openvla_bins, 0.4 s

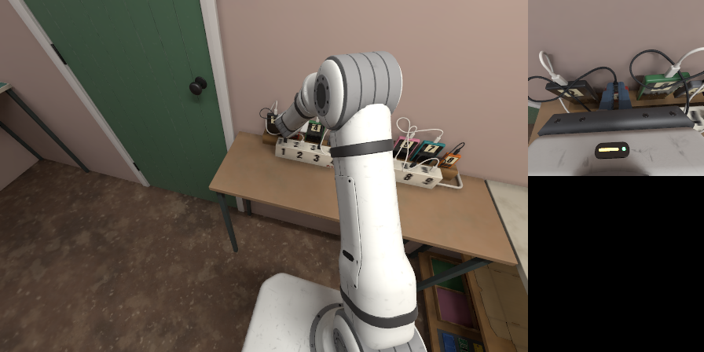R 126 -215 893, 22 -24 94, 96 22 -17, 8. Base. Camera 705, 0 -62 -78

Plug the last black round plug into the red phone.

128 132 133 128 128 128 0 128 128 128
